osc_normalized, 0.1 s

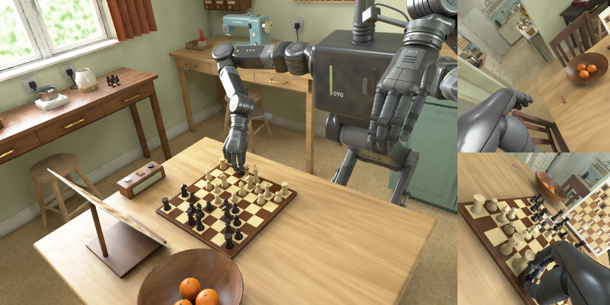R 357 -274 796, 0 0 -100, 94 34 0, 10, tips 15 33 124, 24 58 126, 6 60 125, -10 40 65, -22 39 59. L 519 261 1180, 0 0 -100, -100 0 0, 96, tips 15 12 123, 21 -106 124, 4 -106 125, -13 -107 122, -28 -104 102. Base. Camera 1093 433 1496, -59 -61 -53, -66 74 -12

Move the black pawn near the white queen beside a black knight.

[0.032, -0.018, 0.034, 0.000, 0.001, 0.034, 1.00, 0.000, 0.000, 0.000, 0.000, 0.000, 0.000, 0.000, 0.000, 0.000, 0.000, 0.000, -0.008, 0.000, 0.000, 0.000, 0.000, 0.000, 0.000, 0.000, 0.000, 0.000, -1.00, 0.000, 0.000, 0.000, 0.000, 0.000, 0.000, 0.000, 0.000, 0.000, 0.000, 0.000, 0.000, 0.000, 0.000, 0.000, 0.000, 0.000, 0.000]
